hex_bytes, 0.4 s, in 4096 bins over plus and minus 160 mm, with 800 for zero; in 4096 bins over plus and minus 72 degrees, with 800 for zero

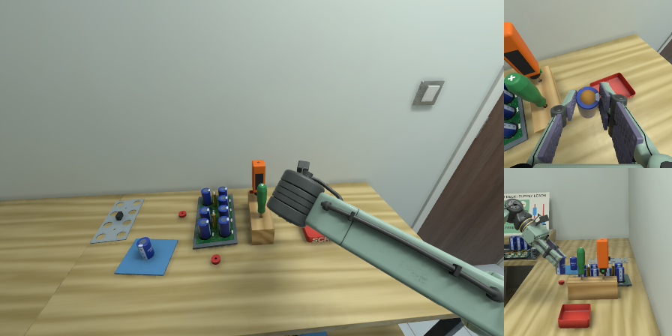R 126 366 423, 24 65 72, 95 0 -32, 34. Base. Camera 553, 0 52 85, 100 0 0

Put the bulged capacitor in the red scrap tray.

8F2AF6B7D78880C86ACBD800800800
